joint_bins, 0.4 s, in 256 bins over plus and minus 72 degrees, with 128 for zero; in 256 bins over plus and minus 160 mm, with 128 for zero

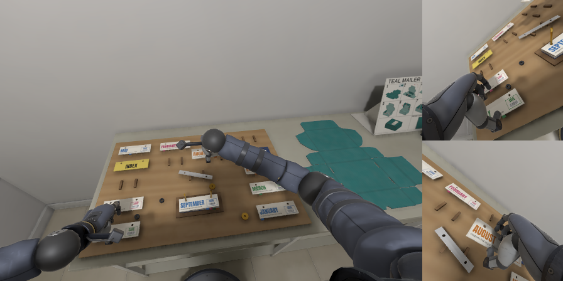R joints 46 20 -61 94 17 -81 59, 579 -52 976, 0 0 -100, 100 -1 0, 26, tips 16 19 106, 16 75 107, 6 44 69, -10 41 62, -22 40 56. L joints 46 78 -95 137 5 -58 89, 349 275 943, 0 -1 -100, -100 0 0, 37, tips 15 -11 113, 15 -82 114, 6 -43 74, -10 -40 66, -22 -39 59. Torso joints 839. Base. Camera 129 -11 1549, 67 -9 -73, -13 -99 0

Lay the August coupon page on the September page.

120 124 121 145 116 114 139 63 128 128 128 128 128 128 128 128 128 128 128 128 128 128 128 128 128 128 128 128 128 128 98 128 128 128 128 128 128 128 128 128 128 128 128 128 128 128 128 128 128 128
